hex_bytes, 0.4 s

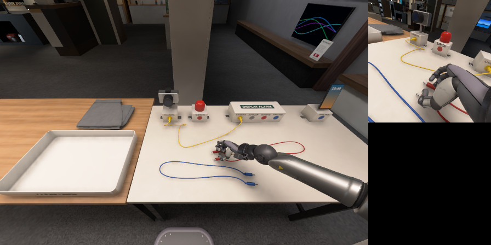R 153 527 306, -58 81 -8, -13 0 99, 14, tips 14 21 91, 14 58 91, 5 37 62, -9 34 55. Base. Head 0 46. Camera 570, 0 72 69, 100 0 0

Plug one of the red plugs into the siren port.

809804802800800800D3080080080080080080080080080080080080080660E800800800
